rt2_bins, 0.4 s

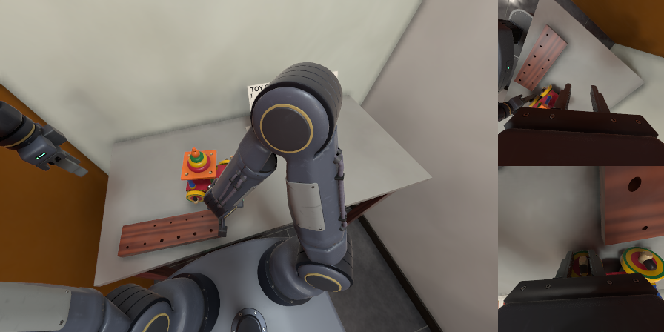R 335 -30 30, 40 -9 -91, 23 97 0, 30. L 431 325 272, 6 -10 -99, 85 52 0, 37. Base. Camera 40 -20 670, 54 -17 -82, -29 -96 0

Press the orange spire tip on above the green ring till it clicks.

0 129 128 128 128 128 128 186 128 128 128 128 128 128 170 128 128 128
